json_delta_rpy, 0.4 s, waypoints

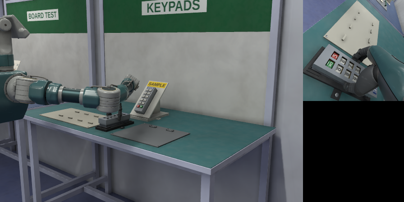R 529 -198 873, -2 1 -100, 2 100 1, 52, tips 15 13 124, 24 81 125, 7 81 125, -10 43 55, -22 42 51. Base. Camera -648 -1428 1300, 76 63 -20, 64 -77 0

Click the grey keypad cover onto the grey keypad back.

{"arm": {"position": {"x": 0.2, "y": -0.2, "z": -7.8}, "rotation": {"roll": 0.0, "pitch": 0.1, "yaw": 0.0}, "grip": 0.39, "thumb": {"thumb_x": 4.9, "thumb_y": 43.0, "thumb_z": -14.0}, "index": {"index_x": -2.5, "index_y": -22.9, "index_z": -5.1}, "middle": {"middle_x": -1.4, "middle_y": -22.0, "middle_z": -6.9}, "ring": {"ring_x": -0.2, "ring_y": -0.2, "ring_z": 0.1}, "little": {"little_x": 0.4, "little_y": 0.0, "little_z": 0.0}}}
